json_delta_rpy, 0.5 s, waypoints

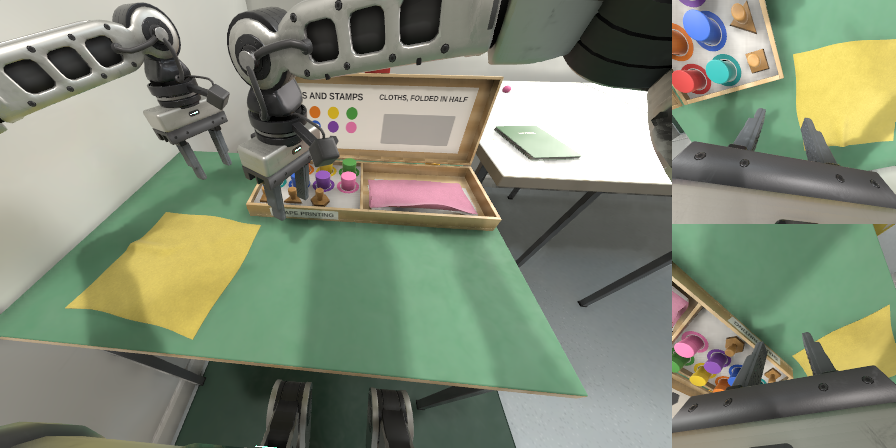R 403 102 131, 3 4 -100, -88 48 0, 51. L 505 286 130, -3 -5 -100, -88 48 0, 51. Base. Head 4 47. Camera 120 6 386, 68 5 -73, 7 -100 0

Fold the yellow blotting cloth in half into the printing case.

{"right": {"position": {"x": -0.1, "y": 0.0, "z": 0.2}, "rotation": {"roll": 0.0, "pitch": -0.1, "yaw": 0.0}}, "left": {"position": {"x": -0.2, "y": 0.1, "z": 0.0}}, "base": {"forward": 0.0, "left": 0.0, "turn_left": 15.4}}
